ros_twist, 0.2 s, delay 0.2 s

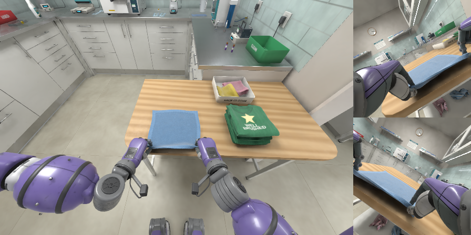R 378 -90 828, 46 13 -88, 88 5 47, 0, tips 15 39 124, 16 56 125, 6 45 63, -10 43 56. L 375 116 829, 45 -19 -87, -88 9 -47, 0, tips 15 -40 123, 16 -57 125, 6 -45 63, -10 -43 56. Base. Head 0 52. Camera 161 0 1310, 62 0 -78, 0 -100 0

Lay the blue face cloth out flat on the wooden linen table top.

right_twist: {linear: {x: -0.009, y: 0.001, z: -0.007}, angular: {x: 0.00, y: 0.00, z: 0.00}}
right_gripper: {position: 0.005}
right_thumb: {thumb_x: 0.000, thumb_y: -0.022, thumb_z: 0.001}
right_index: {index_x: -0.005, index_y: 0.013, index_z: 0.005}
right_middle: {middle_x: 0.001, middle_y: -0.002, middle_z: 0.031}
right_ring: {ring_x: 0.000, ring_y: -0.002, ring_z: 0.015}
left_twist: {linear: {x: -0.008, y: -0.004, z: -0.004}, angular: {x: 0.00, y: 0.00, z: 0.00}}
left_gripper: {position: 0.005}
left_thumb: {thumb_x: 0.000, thumb_y: 0.016, thumb_z: 0.001}
left_index: {index_x: -0.001, index_y: -0.011, index_z: 0.000}
left_middle: {middle_x: 0.000, middle_y: 0.007, middle_z: 0.030}
left_ring: {ring_x: 0.000, ring_y: 0.007, ring_z: 0.019}
cmd_vel: {linear: {x: 0.000, y: 0.000}, angular: {z: 0.00}}
head: {pan: 0.00, tilt: 0.00}
